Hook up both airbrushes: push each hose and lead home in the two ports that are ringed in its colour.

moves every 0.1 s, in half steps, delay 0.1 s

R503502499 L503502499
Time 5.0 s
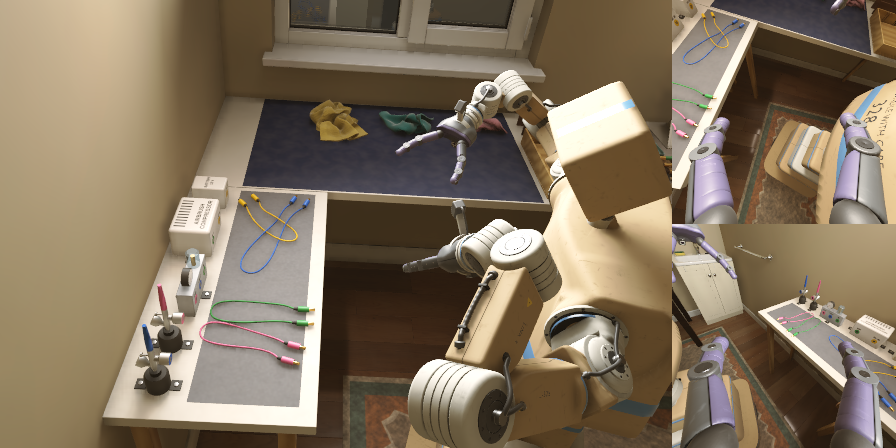C539 R561665510437536431425498567126t500426646i500574647e650670576 L560666434497571570596482522126t500575646i500426647e543635336

R504498499 L503498499
R505486497e496484501 L503486497e492492512
R505470497e494470500 L503470497e486482516
R503456499e487460500 L503456499e487468519
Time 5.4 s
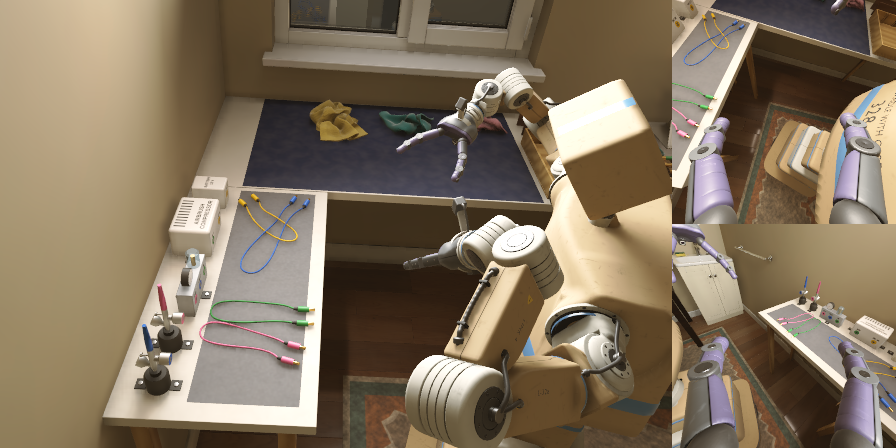C539 R561662510437536431425498567126t500426646i500574647e650669576 L560663434497571570596482522126t500575646i500426647e542634337

R503450499e485458499 L503450499e492462516
R503454499e487460500 L501454498e496462513
R503464499e492464499 L501464496e497466509
R503468497e494466500 L503466497e497466508
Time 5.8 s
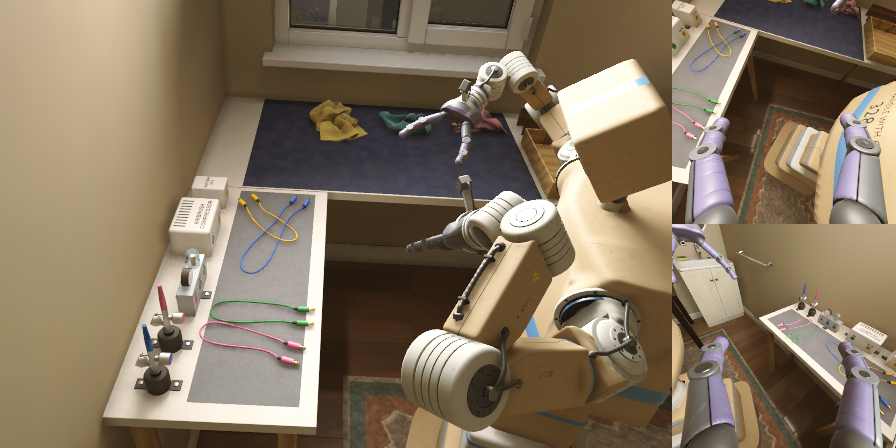C539 R561652510437536431425498567126t500426646i500574647e648660576 L560653434497571570596482521126t500575646i500426647e540628340

R503468497e494466498 L503470499e497466508
R503466499e494462498 L503466499e497464508
R503464499e494462500 L501464498e497464509
R503464499e492462499 L501464498e497466509
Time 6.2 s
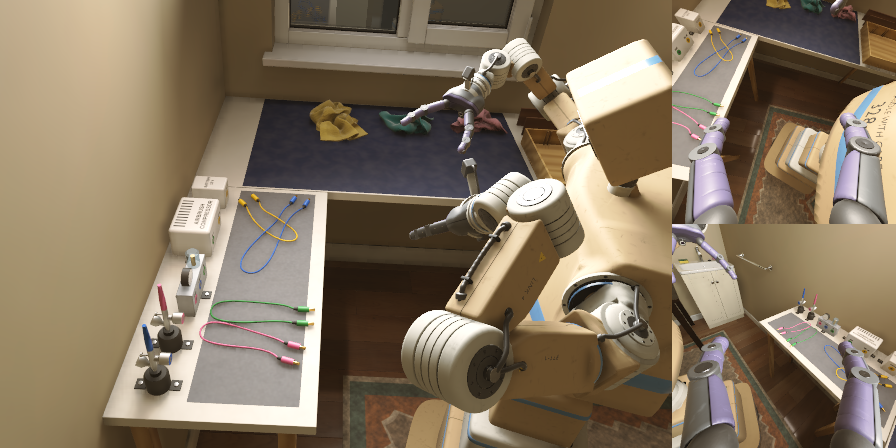C539 R561644510437536431425498567126t500426646i500574647e648653575 L560645434497571570596482522126t500575646i500426647e540621342

R503470499e494466500 L501470498e495470509
R503482499e503468499 L501482496e493476508
Le494490506
hold
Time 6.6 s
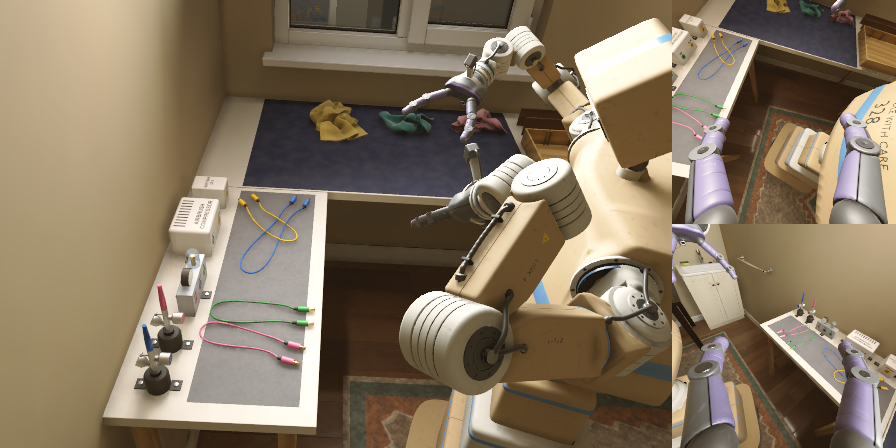C539 R561638510437536431425498567126t500426646i500574647e649645575 L560640434497571570596482522126t500575646i500426647e538615343

hold
hold
L503500499
hold
hold
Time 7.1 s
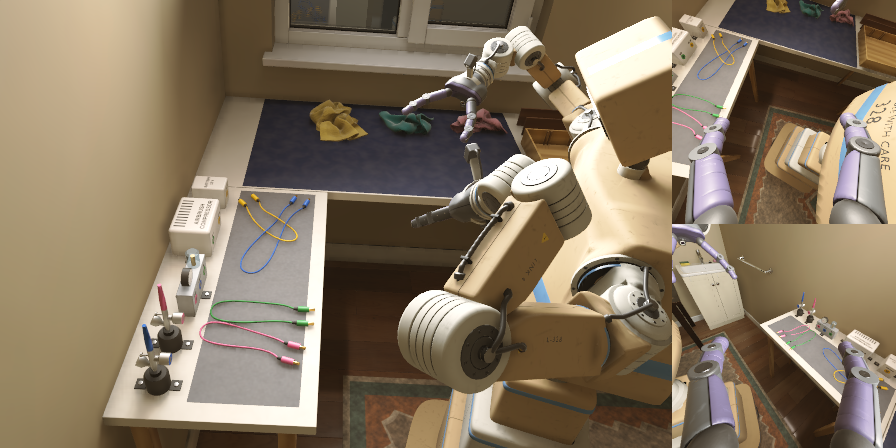C539 R561639510437536431425498567126t500426646i500574647e649645575 L560640434497571570596482522126t500575646i500426647e538615344

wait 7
R504506499496502494500t500510500i500490500
R504510499490504486500t500512500i500488500
R508516501480508472500t500511500i500489500
R510520501471514459500t500508499i500490499
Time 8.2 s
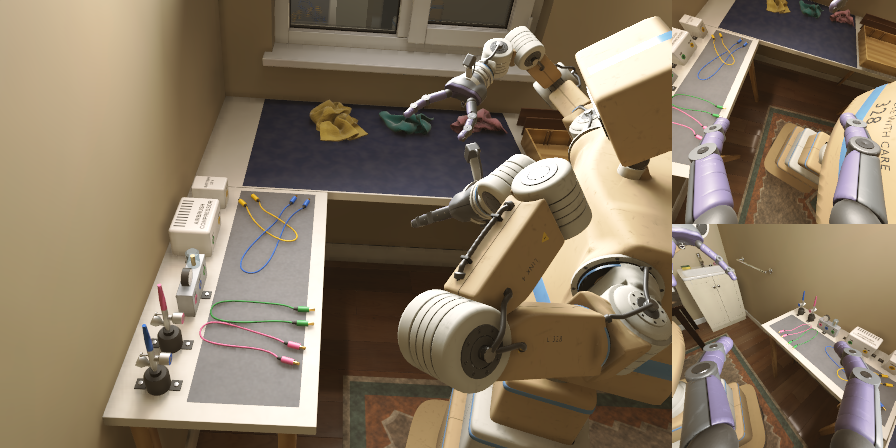C539 R561639510438536430426504568115t500434647i500566647e649645575 L560640434497571570596482522126t500575646i500426647e538615344

R511528504464518444500t500506500i500489500
R513532504457522433500t500506500i500489500
R513536506454526428500t500506500i500488500
R515538507454528424500t500507500i500489497
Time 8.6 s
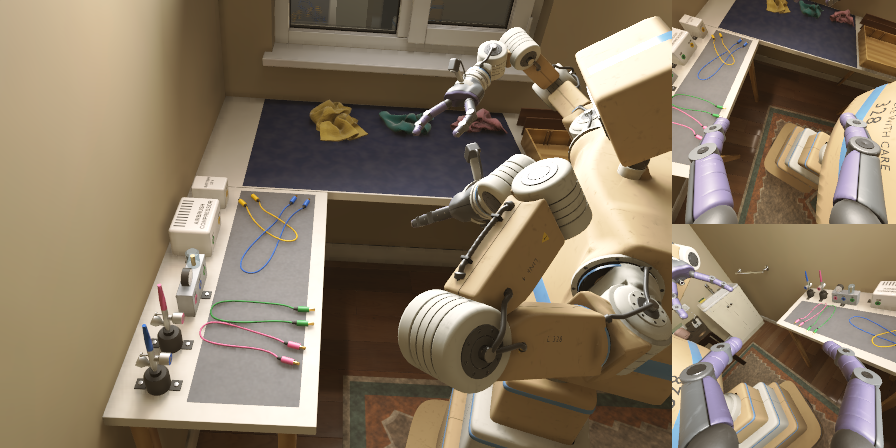C539 R563645511444540428445547569094t500443646i500553647e649646575 L560640434497571570596482522126t500575646i500426647e538615344

R515538505455528420500t500507500i500489493
R515538505457530419500t500508500i500488487
R513538504461532420500t500508498i500488486
R515538505464532419500t500508495i500489490
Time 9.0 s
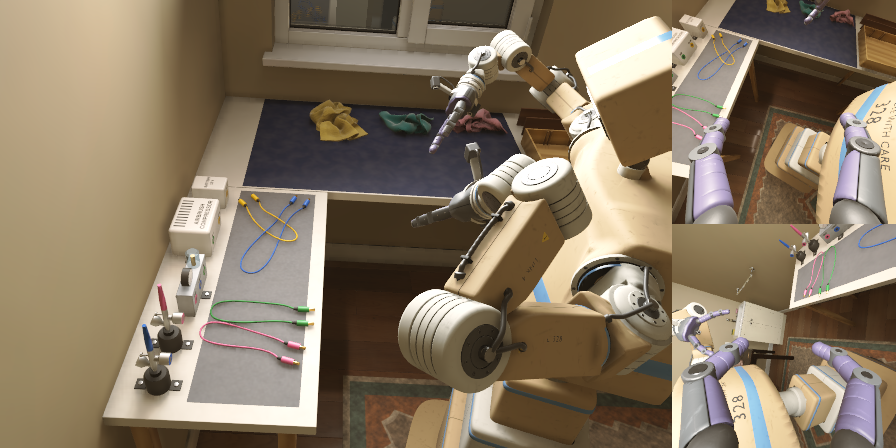C539 R565652513453545424498585552070t500451646i500538640e648647575 L560640434497571570596482522126t500575646i500426647e538615344

R515538505464534417500t500508491i500490495
R515538505466534417500t500509489i500491499
R513538504470536419500t500511489i500495500e482494503
R513538504473536415500t500509492i500496500e485484501
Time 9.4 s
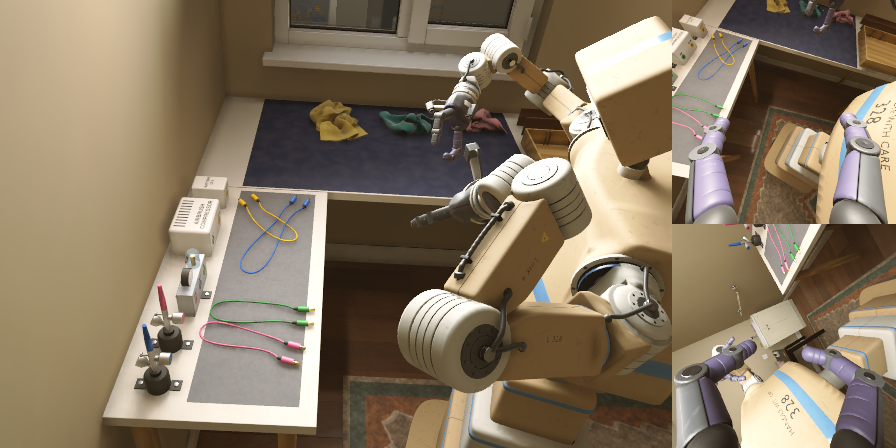C539 R568660514463550421559578522047t500462638i500526631e645649575 L560640434497571570596482522126t500575646i500426647e538615344

R513536504476538414500t500507496e487480500
R515536505478538415500t500506499i500499500e485484499
R513536504481538418500t500505500e480486502
R513538504481540416500t500505500e483486501
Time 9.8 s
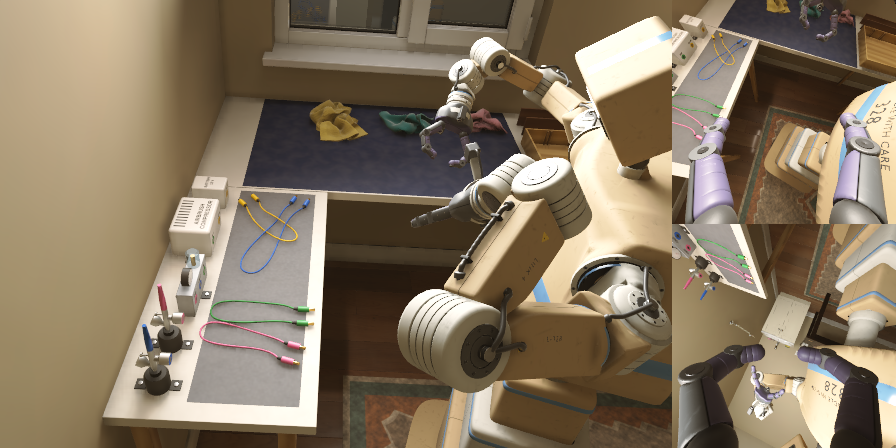C539 R571668516474554420595529489033t500473630i500522631e643646575 L560640434497571570596482522126t500575646i500426647e538615344

R513538504486542415500e479486501
R513538504488542414500e479478499
R513536504490542415500e477478499
R513536504492542415500e473484498
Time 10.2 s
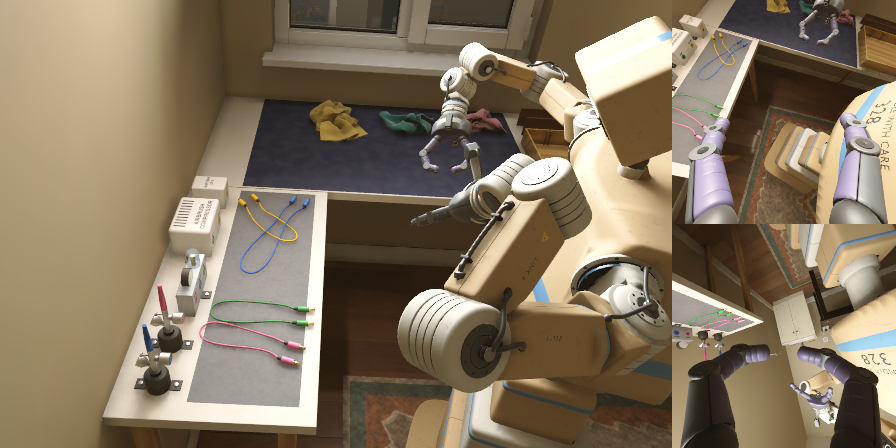C539 R574676517485557419586467461028t500477630i500522631e640643575 L560640434497571570596482522126t500575646i500426647e538615344

R513538504497544415500e473480498
R513538504498544415500e473476499
R513538504500544416500e470480496
R513538504505544415500e464480494
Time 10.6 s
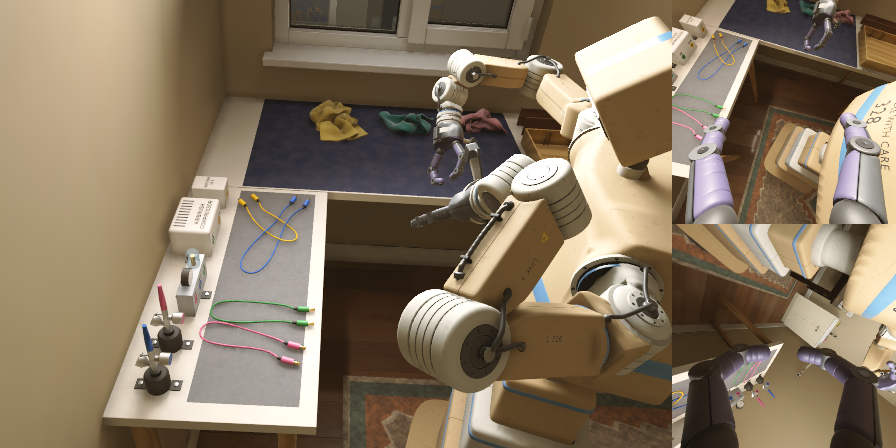C539 R576684519496559420534425443028t500477630i500522631e636639575 L560640434497571570596482522126t500575646i500426647e538615344

R514538502507544416500e465480493
R511538504509544416500e462480494
R513538504512546418500e463484490
R513536504514546418500e461484489
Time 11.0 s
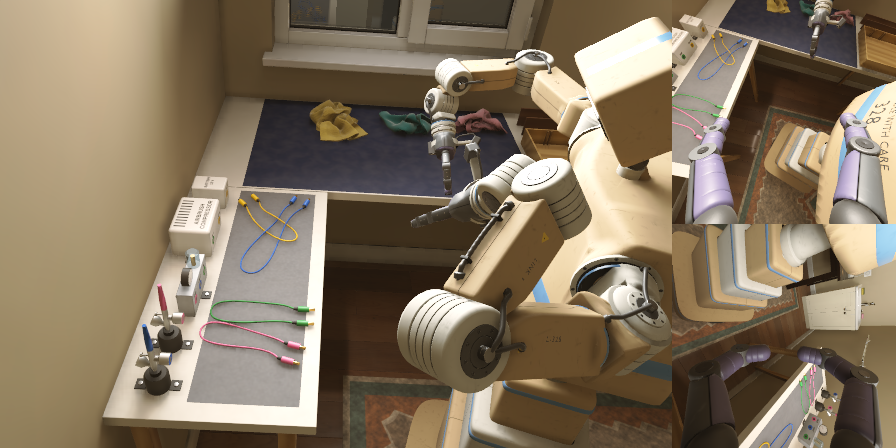C539 R579692520508561421466427440028t500477630i500522631e629636573 L560640434497571570596482522126t500575646i500426647e538616344

R513536504516546421500e462484487
R513536504518542426500e461490489
R509530503517536436500e463494486
R508524501514530450500e470498488
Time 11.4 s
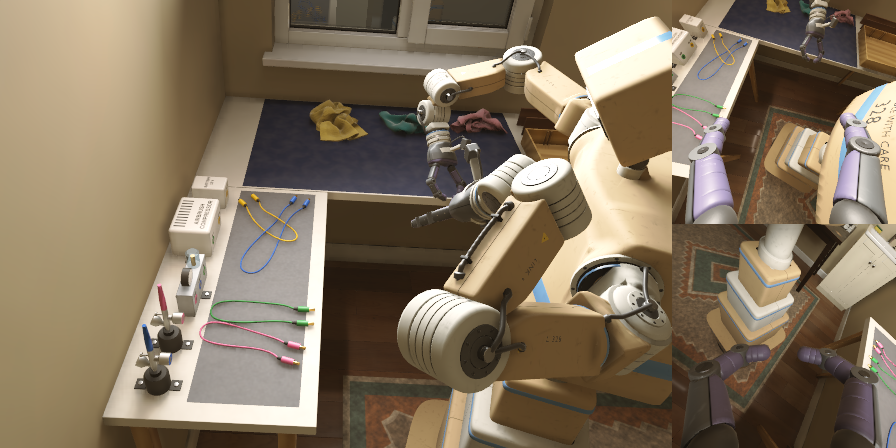C539 R582699522518562424416469455028t500477630i500522631e622634571 L560640434497571570596482522126t500575646i500426647e538615344

R506518500510522463500e478500491
R506512500508514477500e488496492
R504508499504506489500
hold
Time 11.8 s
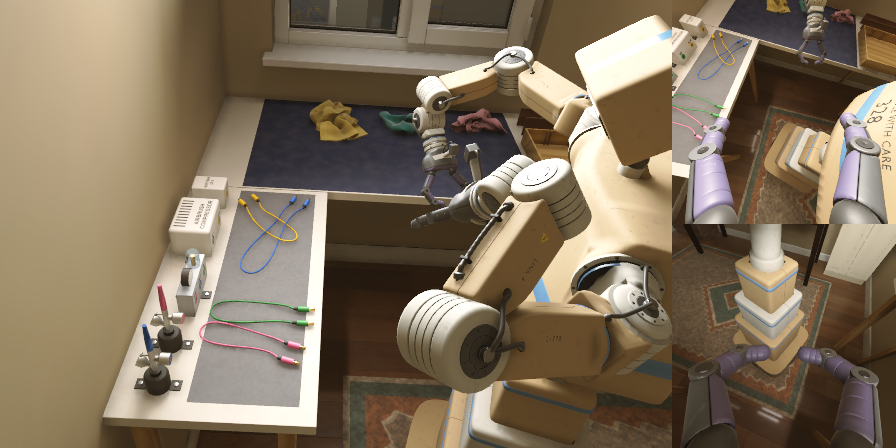C539 R583703523524562425405499469028t500477630i500522631e617634569 L560640434497571570596482522126t500575646i500426647e538615344

hold
hold
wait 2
R503502497
R504502495
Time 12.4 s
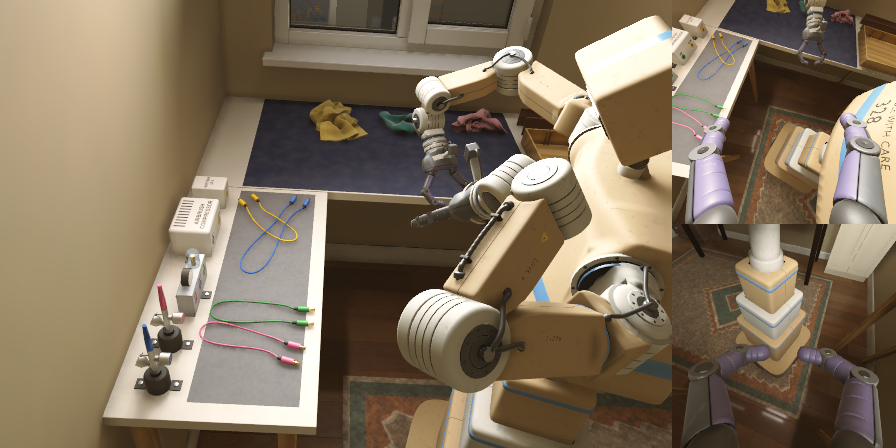C539 R583703523524562425405500470028t500477630i500522631e617634569 L560640434497571570596482522126t500575646i500426647e538615344

hold
hold
hold
B502501503
B507503511
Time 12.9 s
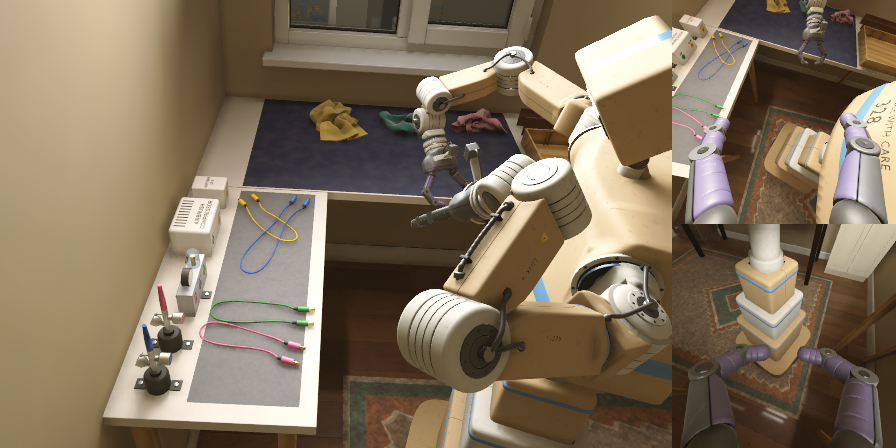C539 R583703522524562425405500470028t500477630i500522631e617634569 L560640434497571570596482522126t500575646i500426647e538615344

B514506522
B521509533
B528512544
B534515553
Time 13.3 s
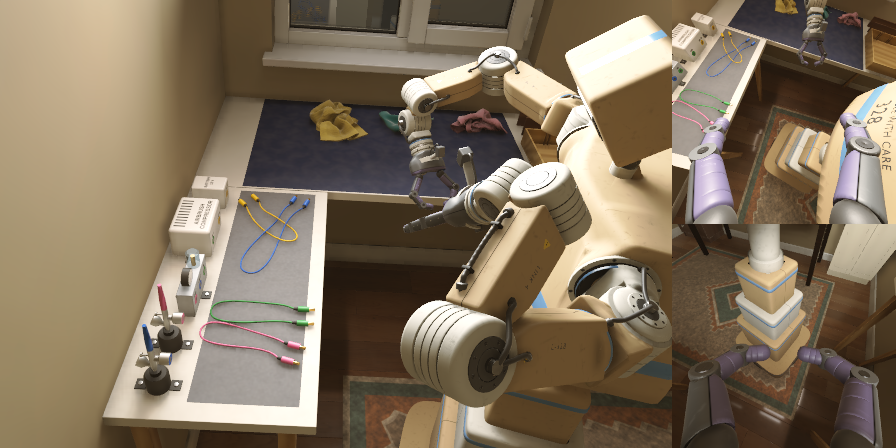C539 R573703519528562426407500464028t500477630i500522631e603634568 L555640429493571570595482527126t500575646i500426647e538615338

B538518561
B542520566
B543520569
B543520569
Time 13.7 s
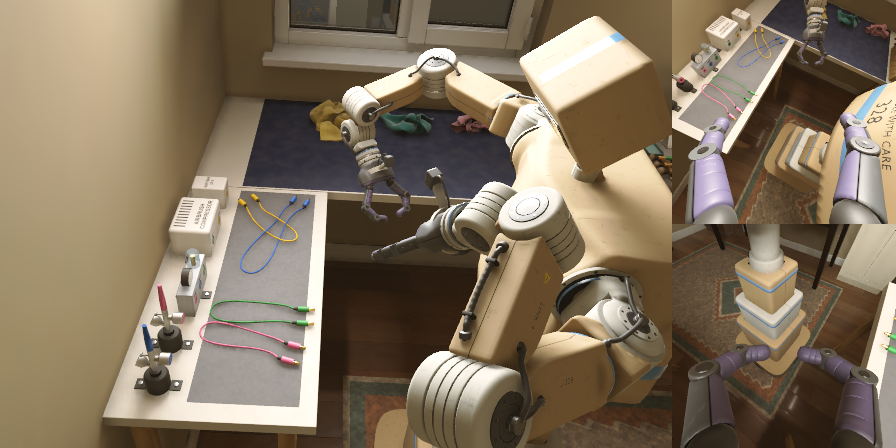C539 R542703505541561432414500448028t500477630i500522631e563634558 L539640413481571568588482543126t500575646i500426647e539615320

B542520567
B542520565
B538518559
B532515551
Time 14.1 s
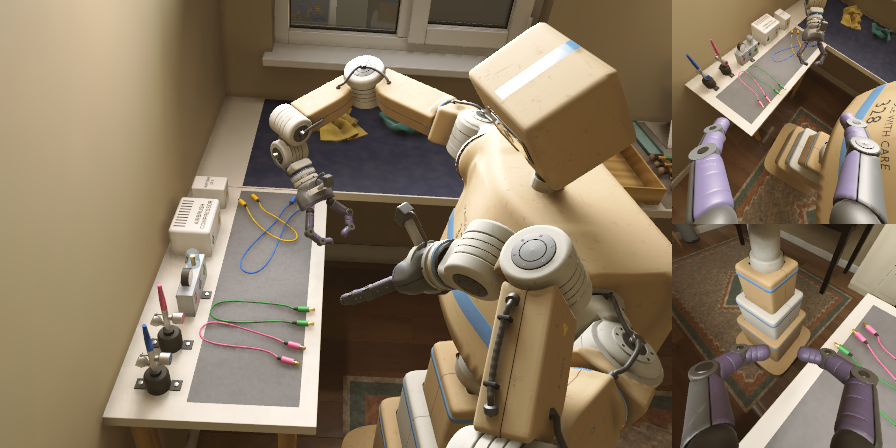C539 R510703483553562442426500432028t500477630i500522631e521634540 L525640393468571563578483560126t500575646i500426647e543615301

B526512542
R506500502 B520508531
B513505521
hold
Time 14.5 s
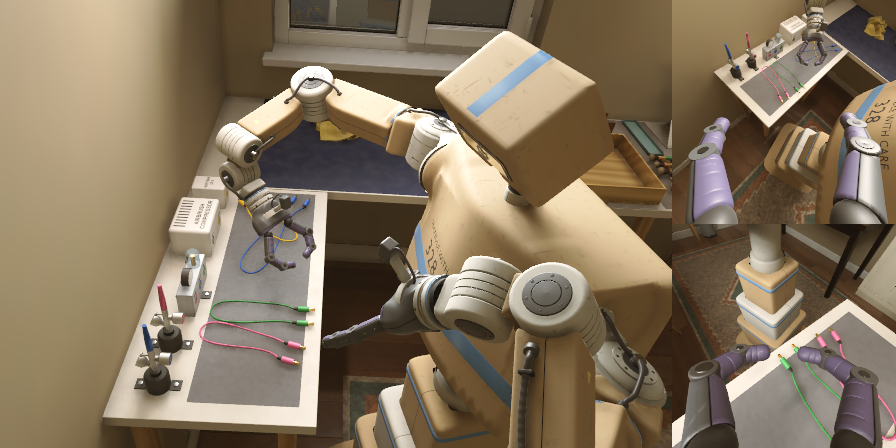C539 R492703465560562449436500423028t500477630i500522631e496634523 L519640377460571558570482569126t500575646i500426647e548615290

hold
hold
hold
hold
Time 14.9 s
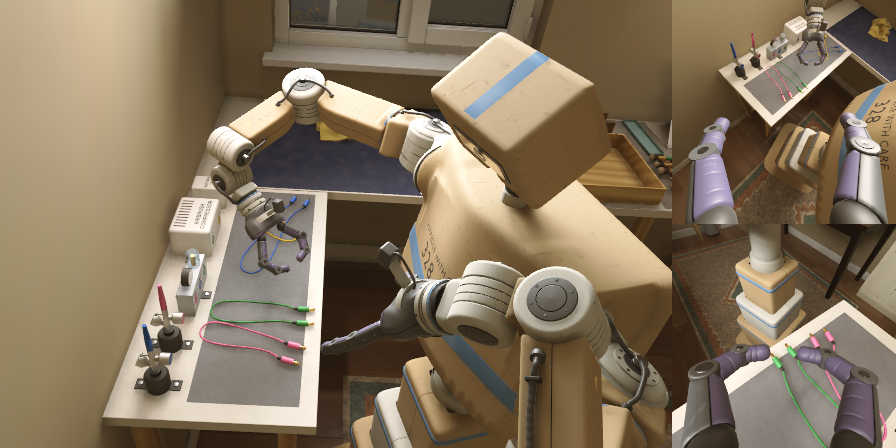C539 R490703463561562450437500422028t500477630i500522631e492634521 L519640376459571557569483570126t500575646i500426647e549615288

hold
hold
hold
R502518501
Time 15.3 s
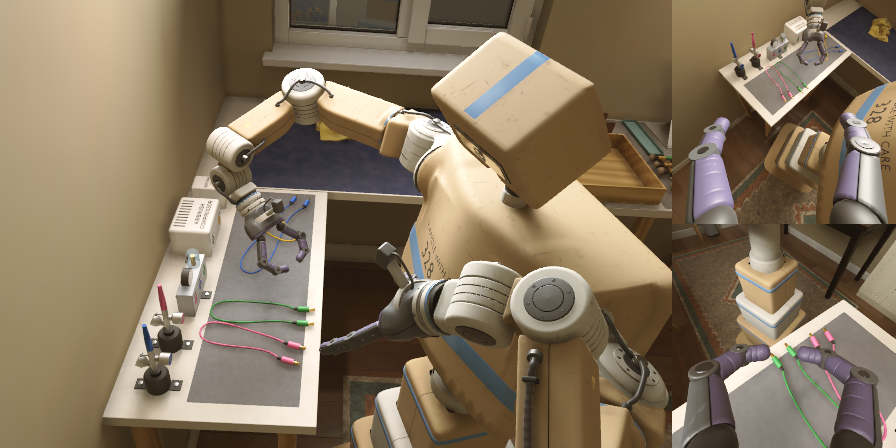C539 R490703463561562450437500423028t500477630i500522631e492634521 L518640376460571557569482570126t500575646i500426647e549615288

R500538500500498500500
R496566501500496500500
R494588500500494500500
R496594499499494502500
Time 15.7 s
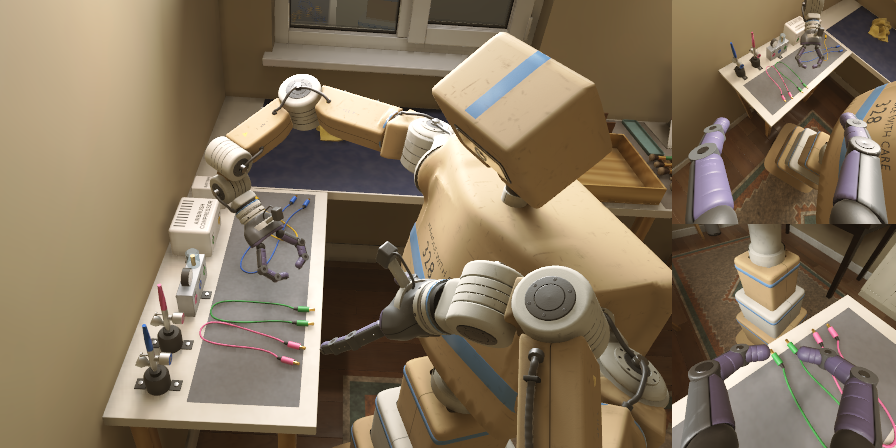C539 R489711463562561451438500422028t500477630i500522631e490638517 L518640376459571557569482570126t500575646i500426647e549615288

R499588497501496503500
R503560497501498503500
R505532497
R504514499
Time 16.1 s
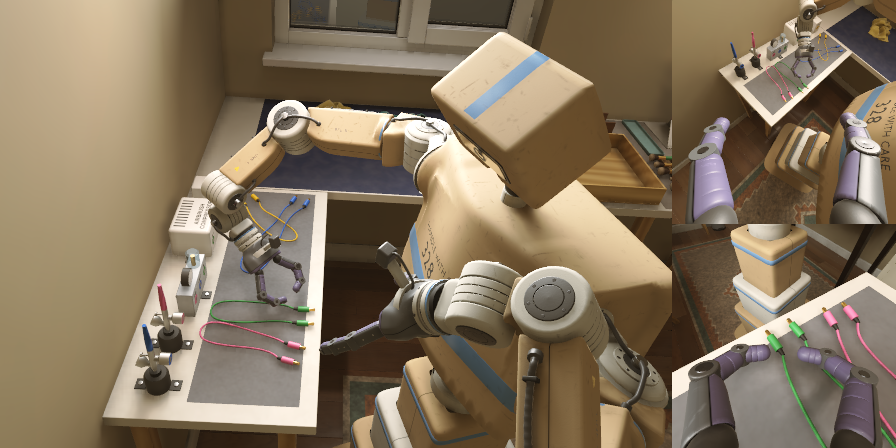C539 R489728463564561453441500419028t500477630i500522631e486647509 L518640376459571557569482570126t500575646i500426647e549615288

hold
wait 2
R503500499
hold
hold
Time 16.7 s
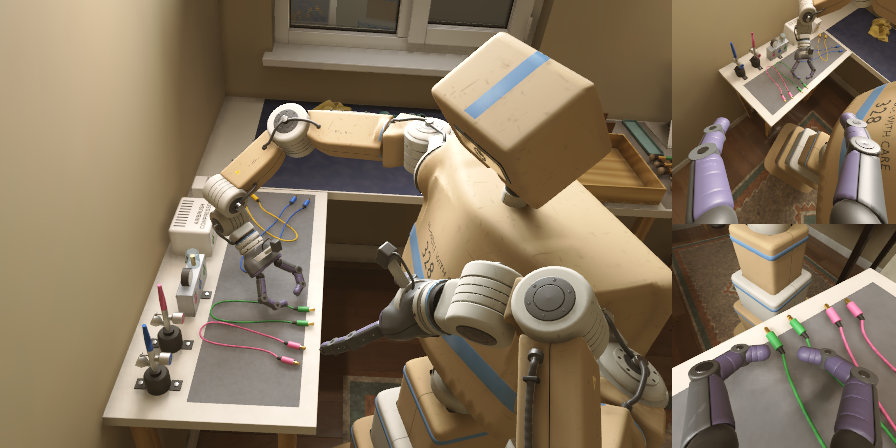C539 R489729463563562453441500419028t500477630i500522631e487648509 L518640376459571557569482570126t500575646i500426647e549615288

R521512492
R542522487
R549532485
R547536486
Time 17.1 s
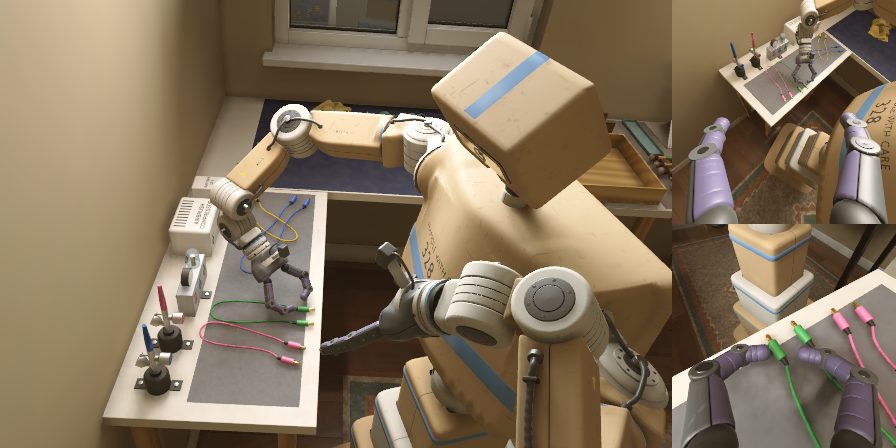C539 R494732461563562454441500419028t500477630i500522631e488650511 L518640376460571557569482570126t500575646i500426647e549615288

R530532491
R512524496t500503500i500495500
R503518499
R502518501
